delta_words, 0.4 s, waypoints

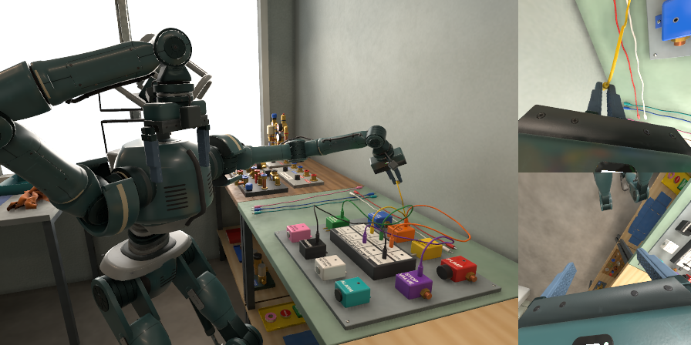R -149 151 592, 0 100 0, 55 0 83, 110. L 496 365 1149, 51 82 26, -85 42 33, 10. Base. Camera 519, -1 27 96, 100 3 0

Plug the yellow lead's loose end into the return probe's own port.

R down 1 L left 10 up 30 near 130 tipnear 33 ccw 14 tipleft 3 close 10 B500500500
